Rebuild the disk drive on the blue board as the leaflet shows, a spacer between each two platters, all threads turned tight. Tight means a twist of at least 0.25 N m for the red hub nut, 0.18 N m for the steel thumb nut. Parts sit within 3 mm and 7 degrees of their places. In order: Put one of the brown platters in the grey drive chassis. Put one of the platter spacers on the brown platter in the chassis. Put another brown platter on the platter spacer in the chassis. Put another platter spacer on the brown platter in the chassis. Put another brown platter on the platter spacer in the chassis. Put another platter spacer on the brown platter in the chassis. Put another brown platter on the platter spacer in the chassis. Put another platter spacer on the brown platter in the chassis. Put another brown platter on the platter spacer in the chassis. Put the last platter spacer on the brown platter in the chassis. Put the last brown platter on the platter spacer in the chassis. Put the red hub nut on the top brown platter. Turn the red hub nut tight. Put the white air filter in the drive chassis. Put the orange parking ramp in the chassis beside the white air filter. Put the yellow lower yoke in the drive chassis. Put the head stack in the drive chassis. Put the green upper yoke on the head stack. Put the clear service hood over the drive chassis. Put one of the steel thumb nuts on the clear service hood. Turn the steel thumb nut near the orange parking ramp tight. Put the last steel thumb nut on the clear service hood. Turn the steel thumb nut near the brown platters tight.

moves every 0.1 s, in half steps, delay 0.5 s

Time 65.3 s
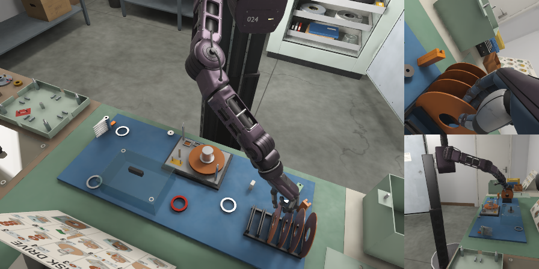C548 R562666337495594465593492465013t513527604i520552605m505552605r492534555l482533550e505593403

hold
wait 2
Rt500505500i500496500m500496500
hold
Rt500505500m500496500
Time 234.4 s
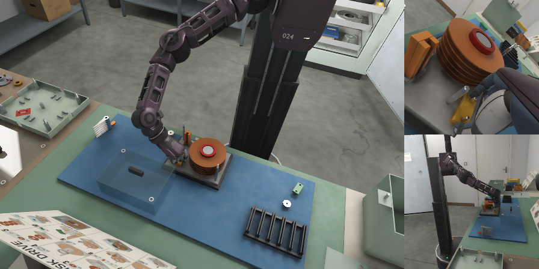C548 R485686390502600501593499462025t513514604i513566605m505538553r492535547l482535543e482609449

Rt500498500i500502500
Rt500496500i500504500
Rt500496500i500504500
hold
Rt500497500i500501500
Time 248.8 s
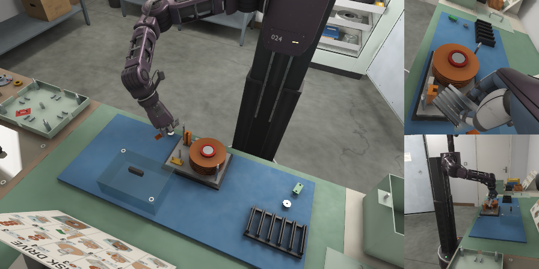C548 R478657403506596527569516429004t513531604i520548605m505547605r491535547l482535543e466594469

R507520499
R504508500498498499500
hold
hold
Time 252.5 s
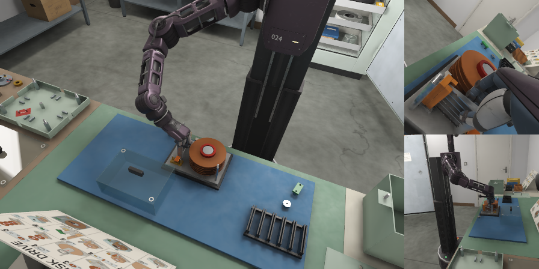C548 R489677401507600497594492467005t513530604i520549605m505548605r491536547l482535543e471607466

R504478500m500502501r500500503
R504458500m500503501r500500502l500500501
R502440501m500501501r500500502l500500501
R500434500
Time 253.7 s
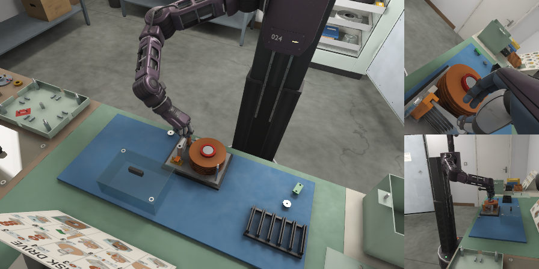C548 R489663401507600497594492467019t513524604i520554606m505555606r491534555l482533549e468600470

B493501527
R504498502 B489501545
B486501557
B485501561
B486501559
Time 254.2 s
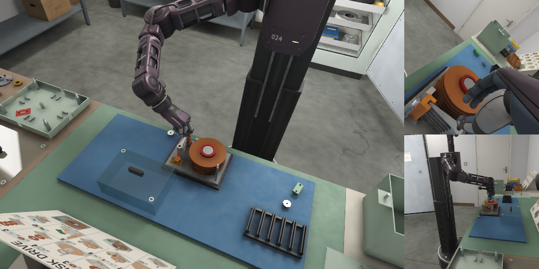C548 R489661401507600497594492467019t513523604i520554606m505555605r491534555l482532550e468600470

B489501547
B493500529
hold
hold
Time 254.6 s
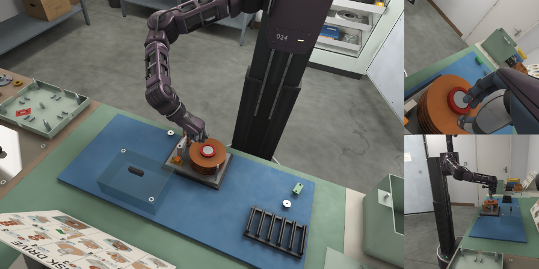C548 R503661393508600498598492480019t513523604i520554606m505555605r491534555l482532550e472600461

hold
hold
hold
hold
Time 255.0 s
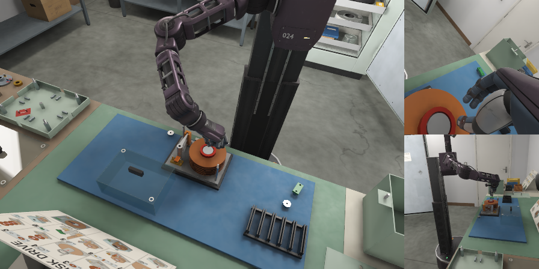C548 R516661388508600499599492491019t513523604i520554606m505555605r491534555l482532550e478600450

hold
R527502495500520500500
R553506487502542501500
R570508483502556501500
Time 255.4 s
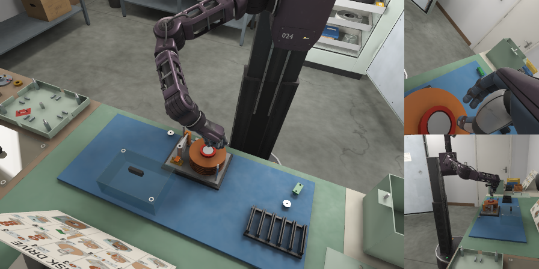C548 R516661388508600499599492491019t513523604i520554606m505555605r491534555l482532550e478600450

R577508482499562502500
R578508480499564502500
R578508480498562499500
R580508481499562497500e521536483
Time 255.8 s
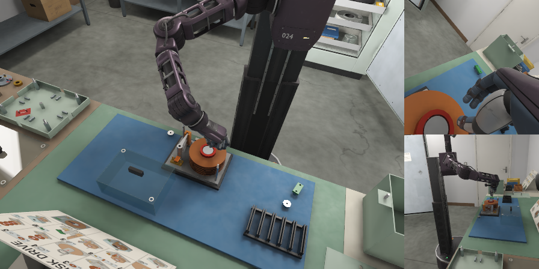C548 R519661387508600499598492482019t513523604i520554606m505555605r491534555l482532550e478600450

R582508481499564497500e535560483
R580508481500566500500
R582508477499566502500
R580508476497566501500
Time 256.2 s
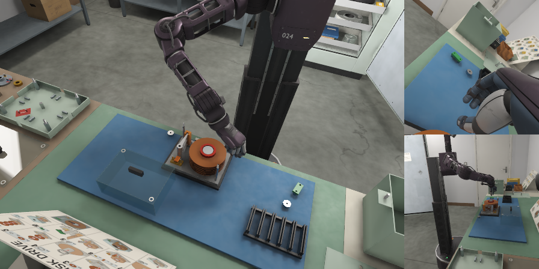C548 R534664383505600497582494443019t513523604i520554606m505555605r491534555l482532550e478600450

R577506477497564501500e585566456
R571506481499560502500e588554455
R566506483499554502500e586538455
R566506487500546500500e568478422
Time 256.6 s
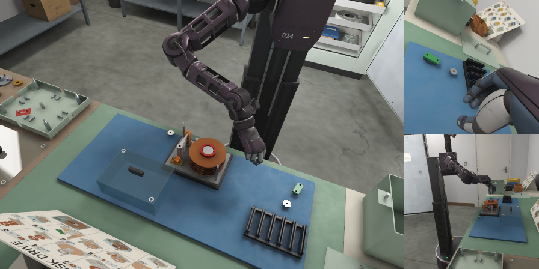C548 R550665379504600496549494413019t513523604i520554606m505555605r491534555l482532550e485610445

R556506489500538500500e548402385
R536506489501532503500e546370385
R525506490501530503500e561388409
R528502491502530501500e573410431
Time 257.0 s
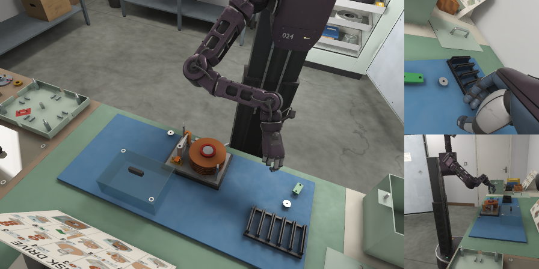C548 R563667375502600494512494401019t513523604i520554606m505555605r491534555l482532550e501624437

R543506489502536501500e601424442
R559510484502548501500e634434451
R566516483502552501500e640462471
R561520485502548501500e621488491
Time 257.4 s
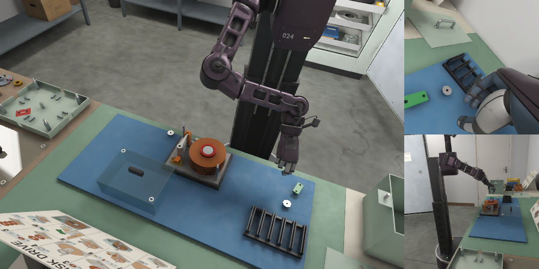C548 R574669372500600494484494401019t513523604i520554606m505555605r491534555l482532550e514611418

R541530493500532500500e582518506
R521542499500516500500e545544513
R505536503e515540511
R499518502
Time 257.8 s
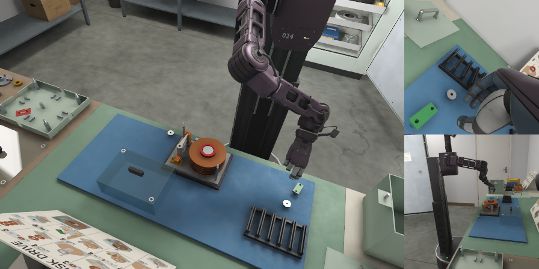C548 R584671369498600495454494411019t513523604i520554606m505555605r491534555l482532550e534595405

R502504501498500499500
hold
hold
Rt500499500i500502500m500499499
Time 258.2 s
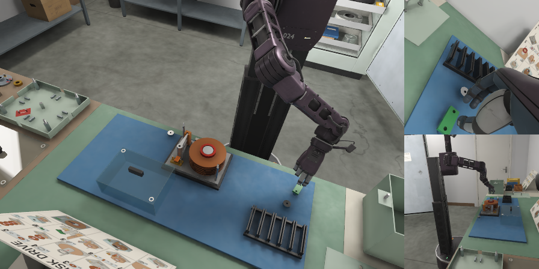C548 R591678367497600496437495422019t513523604i520554606m505555605r491534555l482532550e553597405

Rt499491502i499512502m499491493
Rt499479501i497524501m499484479
Rt500471499i495529498m500482468
Rt501474497i496523496m501491467
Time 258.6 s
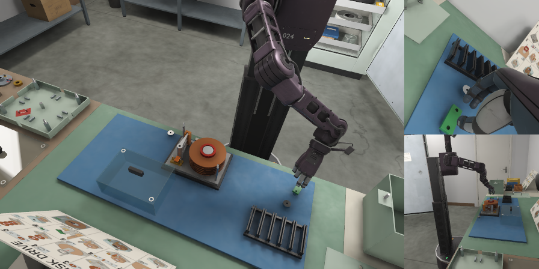C548 R591679367497600496437495422019t513523604i520554606m505555605r491534555l482532550e553600406

Ri496513497
Rm500501490
Rm500500496
Rm500500498
Rt500502501i500498501
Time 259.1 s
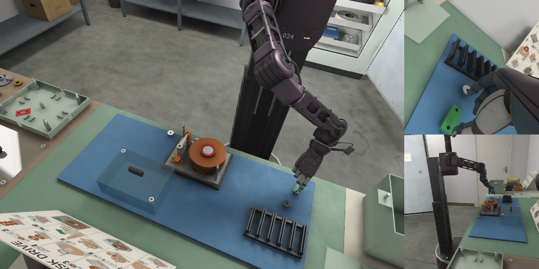C548 R591679367497600496437495422039t512506606i517577607m504539585r491534555l482532550e553600406

R501510503t500515502i499488502
R499528502t500515501e499532511
R500538500t500511500i500488500e501546516
R500538500i500497500e502546519
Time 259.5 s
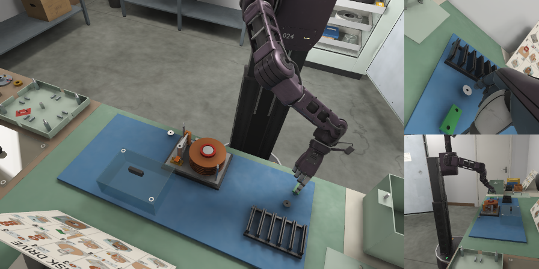C548 R591679367497600496437495422061t513489603i513590604m505536563r491534555l482532550e553600406

R501532503t500500499e503540517
R501530503t500496499i500495500m500500499l500500499e504534515
R499522502t500500499i500498500m500501500l500501500e504524511
Rt500503500i500498500m500500499
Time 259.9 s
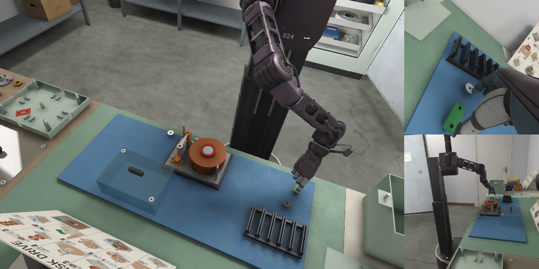C548 R591683367497600496437495422044t513501605i513578606m505536562r491534555l482532550e553602407

Rt500510500i500495500m500500498r500500498l501500499
Rt499500500i500498500m500500501r500499500l501500500
Rt500499500i500501500m500500501r500500501
Rt500501500i500496500r500500501l500500501
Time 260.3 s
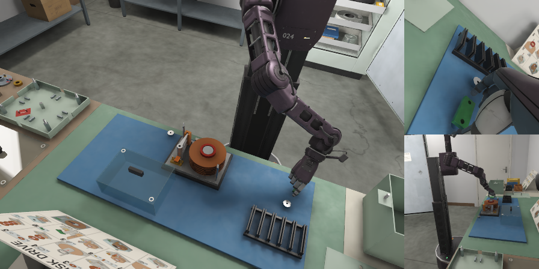C548 R591690367497600496437495422040t513502605i513573606m505536562r491534555l482532550e554611411

Rt500502500i500496500
Ri500497500
Rt500503500i500495500
Ri500495500
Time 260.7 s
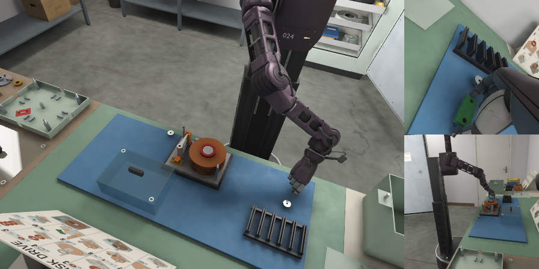C548 R591690367497600496437495422034t513507605i513570606m505537562r492533555l482533549e554612411

Rt500503500i500495500
Rt500503500i500501500
Rt500501499i500496499
Rt500506499i500491498m500500499r500500499l500500499
Rt500510499i501487498m500500497r500500497l500500498
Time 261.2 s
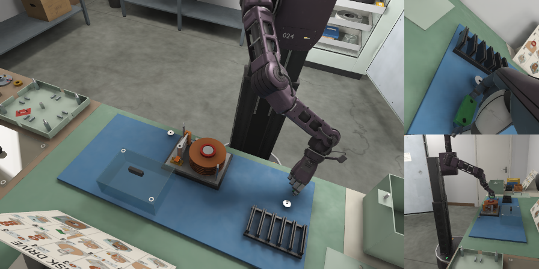C548 R591690367497600496437495422032t513508605i513568606m505537562r492534556l482533550e554612411

Rt501513499i502488498l501500498
Rt501514499i502488498m500500497l501500498
Ri501488498m500500497r500500498l501501498
Rr500500498
Rm500500497r500500498l500500498
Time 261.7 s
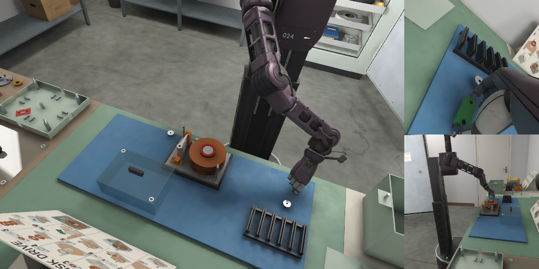C548 R591690367497600496437495422028t513510604i513563605m505537562r492534555l482533550e554612411

hold
Rm500500498r500500498l500500498
R500500500m500500498r500500498
hold
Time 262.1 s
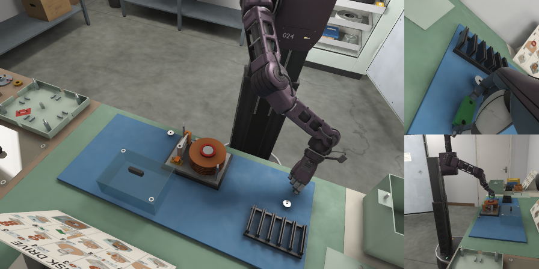C548 R591690367497600496437495422026t513511605i513562605m505537558r492534552l482533547e554612411

Rm500501498r500501498l500501498
R501500503
hold
R499494502502500501500
R495472502506498501500
R486450502513492502500t500513498i502487497r500501499l500501500e466456477
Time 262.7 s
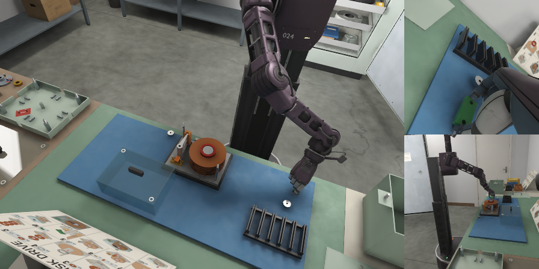C548 R591690367497600496437495422027t513511605i512562605m505537554r492534549l482534544e554612411

R466450506526482501500
R447464508542474500500e434446480
R436472509552470498500e431454487
R429476509555466497500e432462494
R429478510554464494500e438472499
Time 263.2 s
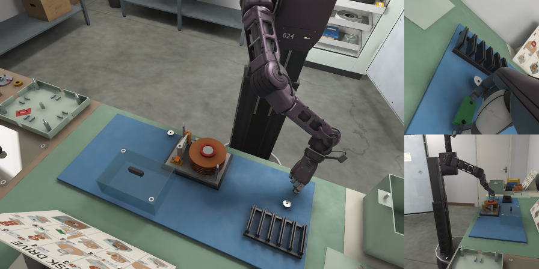C548 R590688367497600497438496422027t513511605i512562605m505538553r492534548l482535543e552611410

R423478512554462494500e443478504
R422476514550460488500e444484506
R419476517548458483500e445482509
R417476516542458476500e446476512
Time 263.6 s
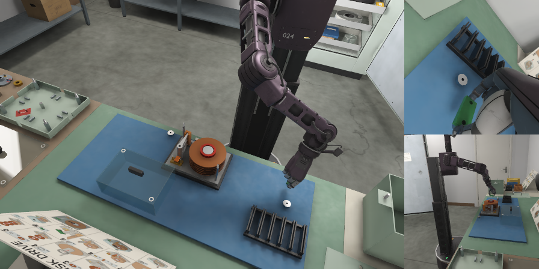C548 R580680369495597522451517414027t512510604i513562605m505538553r492535547l482535543e540600406

R413474516537456469500e441484516
R411474520529456463500e430492526
R410472521522456458500e430492531
R410472521513456455500e430494535
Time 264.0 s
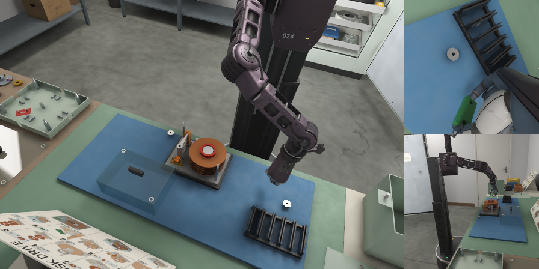C548 R564676373489583555476551417027t512511604i513562605m505538553r492535547l482535543e528596407

R407470522504458451500t502513499r499501500e426500544
R407470524495460451500e423506554
R406468526485462453500e423508563
R406468526473464454500
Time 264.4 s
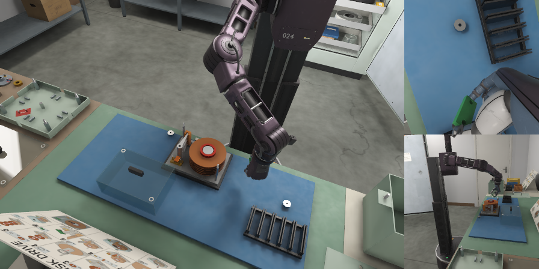C548 R549671376486570570508571430027t512511604i513562605m505538553r492535547l482535543e515592410

R405468528464466459500
R407468529457470464500
R409468528451474472500
R409468528444476478500
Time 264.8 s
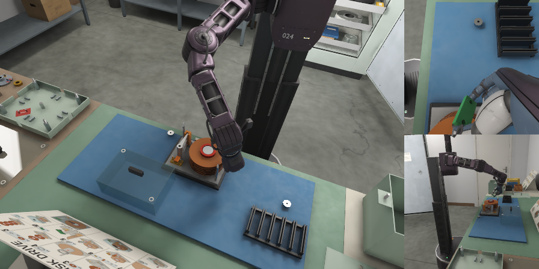C548 R527664380488571569555563445027t513510605i513562605m505538553r491536547l482536543e499592420

R413478529442478486500
R423504527446482492500
R440536523455486496500e483510550
R465570512472492498500
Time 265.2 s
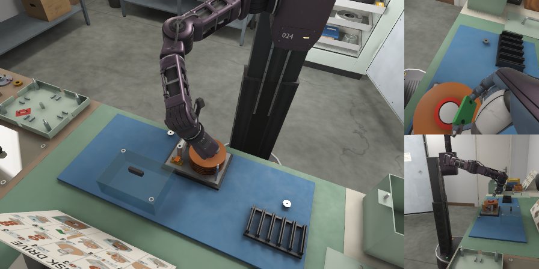C548 R507659385498588548582529451027t513510605i513562605m505538553r491536547l481536543e484592435

R487590505487496500500
R500584500
R503564499
R504534502
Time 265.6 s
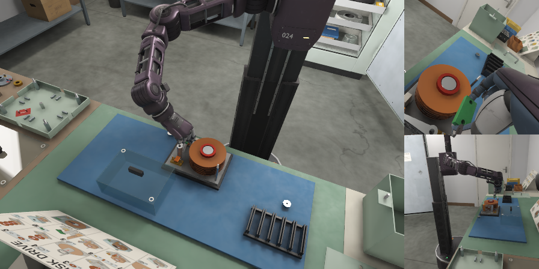C548 R489656389504599511591501458027t513510605i513562605m505538553r491536547l481536543e474592453

hold
hold
hold
hold
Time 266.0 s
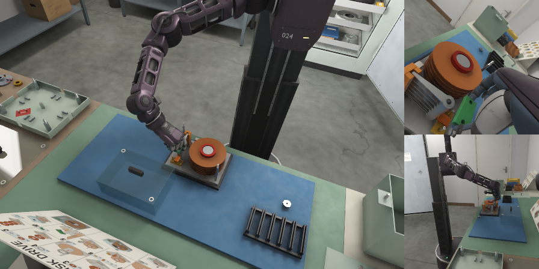C548 R484672390505600498592494462027t513510605i513562605m505538553r491536547l481536543e476599454

hold
hold
R504496500
hold
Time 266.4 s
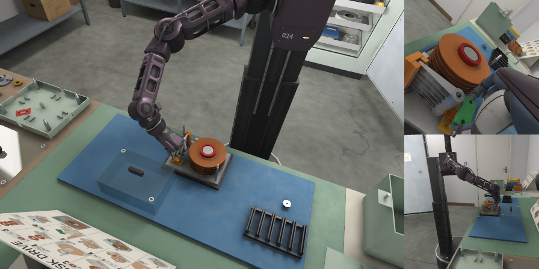C548 R484676390505600498592494462027t513510605i513562605m505538553r491536547l481536543e478602452

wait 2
R504504500499500502500
R507512499498498504500
R507514499
R504514500
R504508502
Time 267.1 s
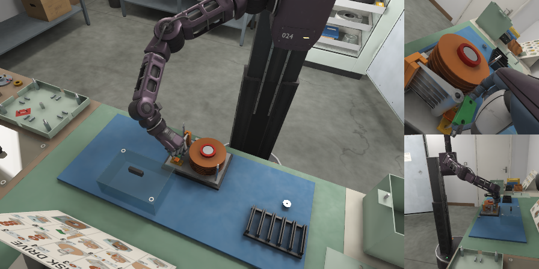C548 R485676390505600498592495462027t513510605i513562605m505538553r491536547l481536543e477602452

hold
hold
hold
hold
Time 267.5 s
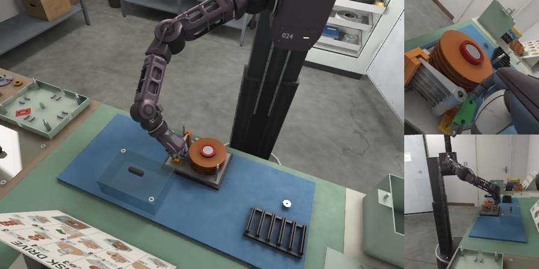C548 R485678389503600497593496463027t513510605i513562605m505538553r491536547l481536543e478603452

R502512501
R502524501
R504520502t500513498i501488498
R504508502
